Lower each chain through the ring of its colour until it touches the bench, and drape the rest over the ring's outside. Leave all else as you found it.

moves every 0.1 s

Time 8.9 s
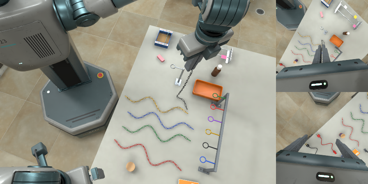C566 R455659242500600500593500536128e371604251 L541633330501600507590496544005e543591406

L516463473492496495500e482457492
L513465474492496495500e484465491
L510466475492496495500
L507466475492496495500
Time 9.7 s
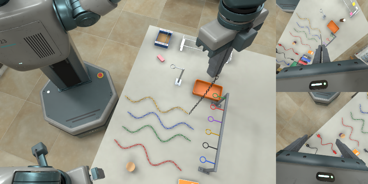C566 R455659242500600500593500536128e371604251 L548610312513599490584495553005e534570399

L496465474492496495500
L496465473493496496500
L497465471493497496500
L498467470493497496500
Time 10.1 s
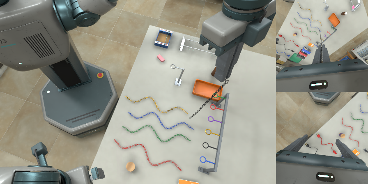C566 R455659243500600500593500536128e371604251 L548598302518597482581495558005e529563393

L500470470494498496500
L502473469495498497500e489490469
L504476468496498498500e491494466
L505480469497498498500
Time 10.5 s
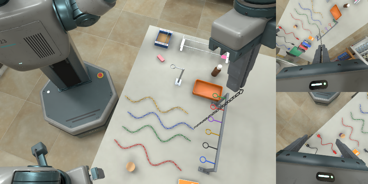C566 R455659243500600500593500536128e371604251 L549588291522595477580496560005e524559384

L506484471
L506487474
L506490477498500499500
L506495480
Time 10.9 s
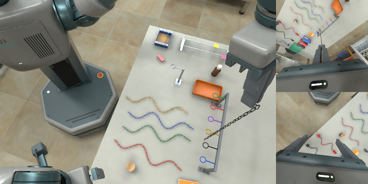C566 R455659242500600500593500536128e371604251 L552584281523594476579496561005e521556373

L506499484499500499500
L504502489
L503502493
hold
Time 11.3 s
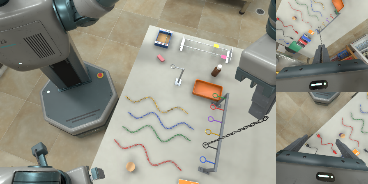C566 R455659242500600500593500536128e371604251 L554584276524594475579496561005e520557368

hold
hold
hold
hold
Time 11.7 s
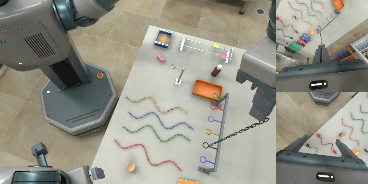C566 R455659243500600500593500536128e371604251 L555584276524594475579496561005e520557368

hold
L498499501
hold
hold
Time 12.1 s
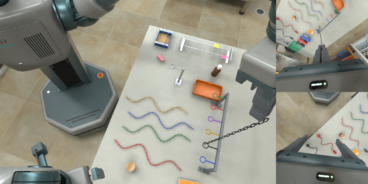C566 R455659243500600500593500536128e371604251 L555584276524594475579496561005e520557368

hold
hold
hold
hold
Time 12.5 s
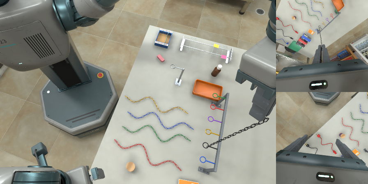C566 R455659243500600500593500536128e371604251 L555584276524594475579496561005e520557368

hold
hold
hold
hold
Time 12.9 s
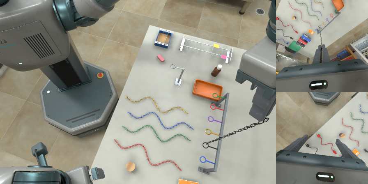C566 R455659243500600500593500536128e371604251 L555584276524594475579496561005e520557368

hold
hold
hold
hold
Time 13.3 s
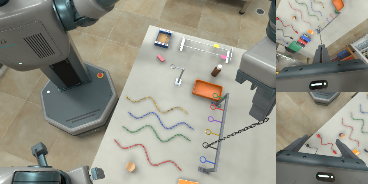C566 R455659243500600500593500536128e371604251 L555584276524594475579496561005e520557368

hold
hold
hold
hold
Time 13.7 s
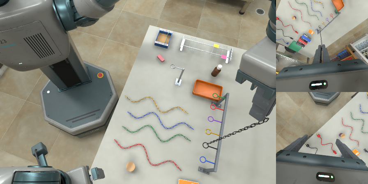C566 R455659243500600500593500536128e371604251 L555584276524594475579496561005e520557368

hold
hold
hold
hold
